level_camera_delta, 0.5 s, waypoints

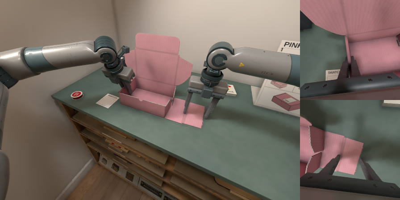R 203 408 393, -5 100 2, 95 5 -31, 80. L -112 390 535, 15 92 35, 91 0 -41, 9. Base. Head 12 40. Camera 423, 0 65 76, 100 0 0

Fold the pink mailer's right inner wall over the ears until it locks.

R493500502525502492499 L501510500498501500495 B500500500
